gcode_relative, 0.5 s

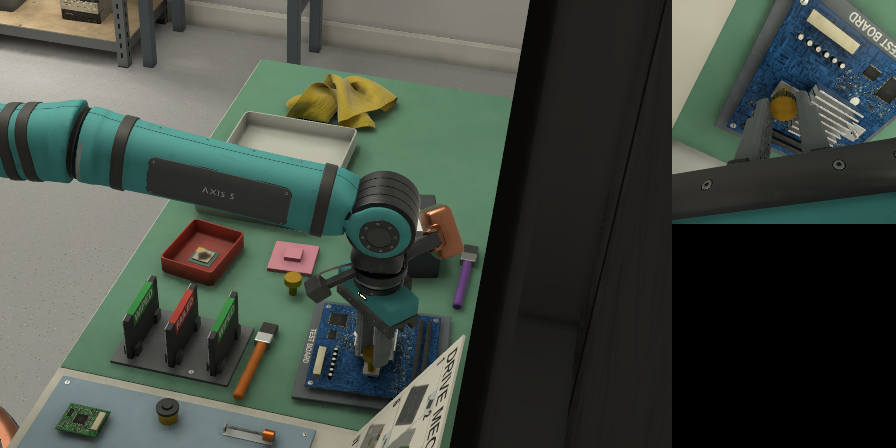R 854 123 62, 0 0 -100, -80 60 0, 23. Camera 1078 -896 1056, -21 77 -60, 96 29 3

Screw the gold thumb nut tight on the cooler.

G91 G1 X0.0 Y0.0 Z0.0 A0.0 B0.0 C-25.9 S0.2
